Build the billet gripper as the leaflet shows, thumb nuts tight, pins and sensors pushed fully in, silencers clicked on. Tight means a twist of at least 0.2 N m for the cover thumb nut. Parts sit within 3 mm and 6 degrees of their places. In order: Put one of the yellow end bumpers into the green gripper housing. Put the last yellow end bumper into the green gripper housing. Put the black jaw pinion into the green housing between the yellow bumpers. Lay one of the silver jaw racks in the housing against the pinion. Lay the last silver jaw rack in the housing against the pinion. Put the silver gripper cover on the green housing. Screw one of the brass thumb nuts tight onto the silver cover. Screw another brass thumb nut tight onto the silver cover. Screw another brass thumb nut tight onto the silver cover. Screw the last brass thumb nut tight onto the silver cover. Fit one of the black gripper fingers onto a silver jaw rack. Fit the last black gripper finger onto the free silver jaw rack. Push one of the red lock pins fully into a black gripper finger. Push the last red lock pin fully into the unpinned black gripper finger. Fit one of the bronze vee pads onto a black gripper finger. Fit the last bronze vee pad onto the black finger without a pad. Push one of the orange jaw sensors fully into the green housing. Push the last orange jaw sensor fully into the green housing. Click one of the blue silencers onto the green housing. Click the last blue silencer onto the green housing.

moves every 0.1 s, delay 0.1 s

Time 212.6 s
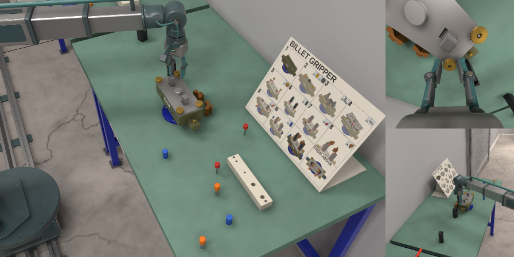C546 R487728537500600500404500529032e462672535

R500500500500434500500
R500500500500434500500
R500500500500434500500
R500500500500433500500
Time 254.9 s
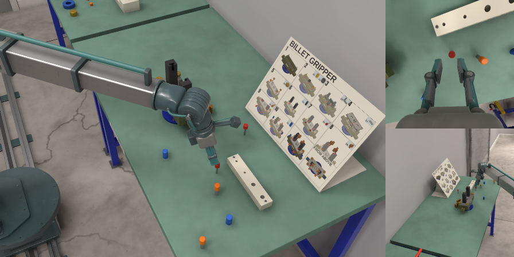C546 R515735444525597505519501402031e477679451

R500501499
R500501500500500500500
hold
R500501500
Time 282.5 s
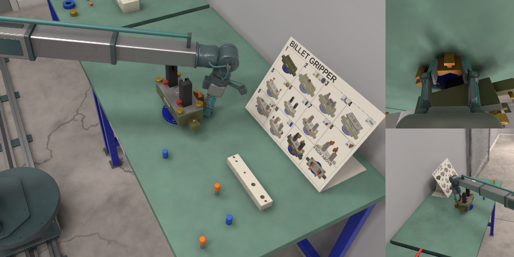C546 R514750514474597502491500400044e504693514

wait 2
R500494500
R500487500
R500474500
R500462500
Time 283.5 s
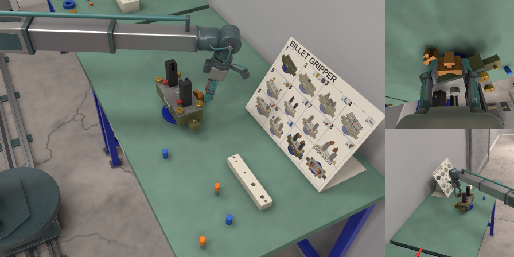C546 R514733514475597502491500400044e504677514

R498444501500497500500
R496449501500492499500
R491458503501483497500
R486468504501473494500
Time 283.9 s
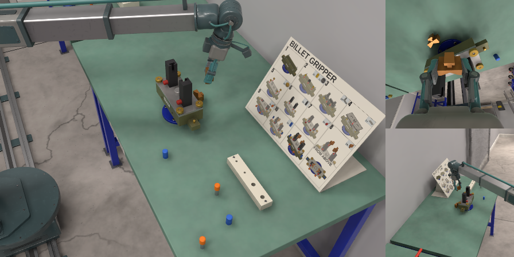C546 R513711514475597501498500400044e503659515

R480478505500463492500
R476486506498455491500
R474490507496450492500
R473492507494448493500
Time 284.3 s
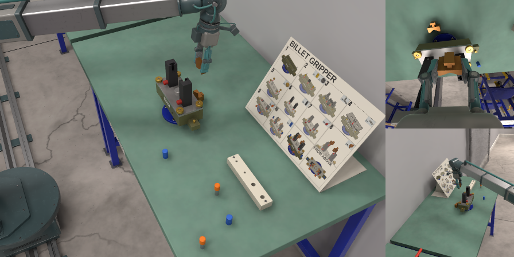C546 R506703516487599491544498410044e491650520

R473491507491447495500
R473491507489447497500
R473491507487447499500
R474492507486447501500
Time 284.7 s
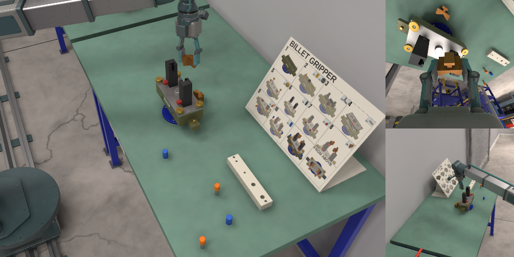C546 R498700519502598478585487449044e472648530

R474493507484449502500
R476495506483452503500
R479500506485460504500
R485505504488470504500
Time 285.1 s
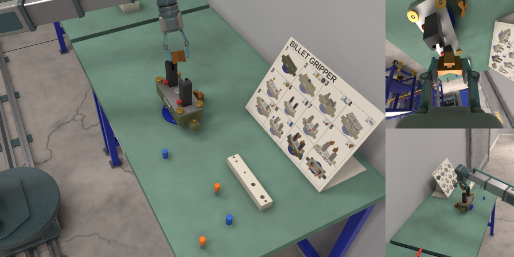C546 R487698522520592465597487520044e453649538

R491509503492482503500
R495509501496491501500
hold
R499502500
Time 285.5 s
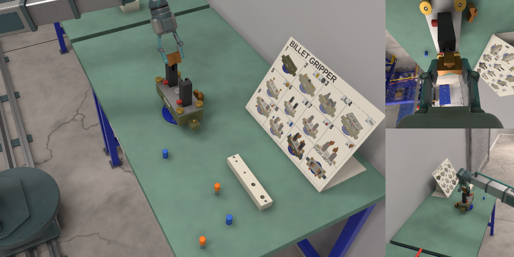C546 R484701523525589462591493542044e445653541

R500500500
hold
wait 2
R500501500
R500503500499501500500
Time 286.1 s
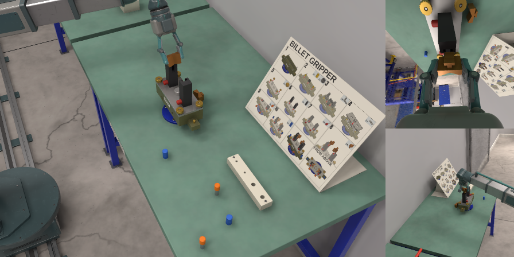C546 R484701522525589462590493542044e445654541

R500503500
R499503500
R498502500
hold
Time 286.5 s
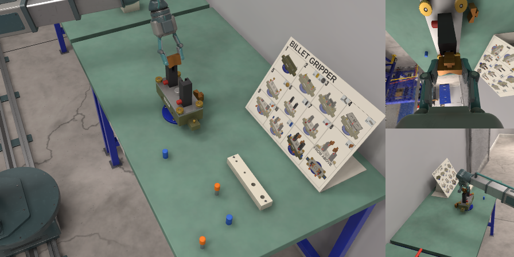C546 R484702522525589461591493542044e445655541

R499501500502500502500
R500502500504500504500
R501503499506499506500
R502504498508499508500
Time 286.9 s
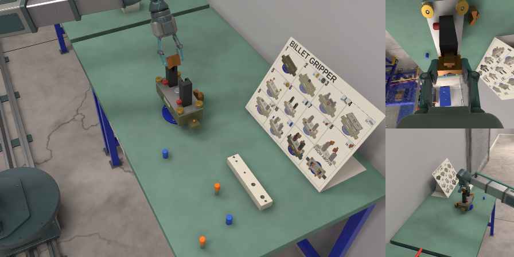C546 R484703522522590464591495542044e446655540

R502505498509499509500
R502505498509500509500
R501505498507500506500
R501505499
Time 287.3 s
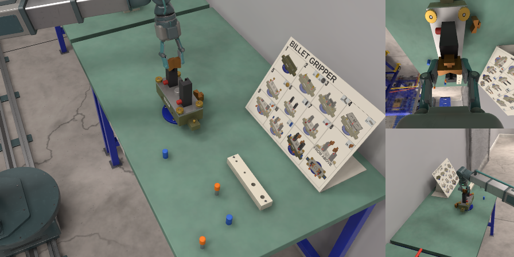C546 R484705522513596474591499542044e452654535

R500505500501500501500
R500506501
R500506500
R500506500
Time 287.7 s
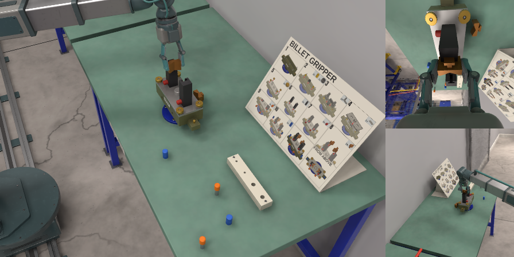C546 R485708522511596476591500542044e453655533

R500505500
R500505500
R500505500
R500506500
